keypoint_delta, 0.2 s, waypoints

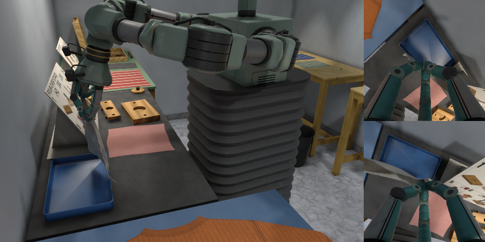R -310 324 915, -34 92 -19, -19 14 97, 0, tips 0 -7 148, 9 6 148, -5 2 146. L -258 324 750, -28 95 -9, -95 -29 -12, 0, tips 0 6 148, 8 -8 148, -7 -1 147. Base. Camera 607, 0 42 91, 100 1 0

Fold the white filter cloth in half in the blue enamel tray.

R485521492500501501498502510t500515492i481489487m514492490 L492525499478490496485496496t500485492i483513488m517507489 B500500500
